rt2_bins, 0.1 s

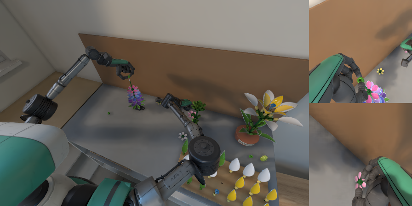R 627 -376 36, -15 -33 -93, 91 -43 1, 11, tips 17 28 106, 18 65 108, 7 44 74, -10 40 66, -22 39 59. L 660 -46 269, -17 -27 -95, -84 54 0, 3, tips 18 -34 106, 19 -59 108, 6 -45 63, -10 -43 56, -22 -42 51. Base. Camera 101 -352 761, 61 20 -76, 19 -98 -10

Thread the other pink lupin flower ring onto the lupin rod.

0 129 125 127 128 128 128 225 128 128 128 128 128 128 128 128 128 128 128 128 128 128 128 128 128 126 128 128 128 255 128 128 128 128 128 128 128 128 128 128 128 128 128 128 128 128 128 128
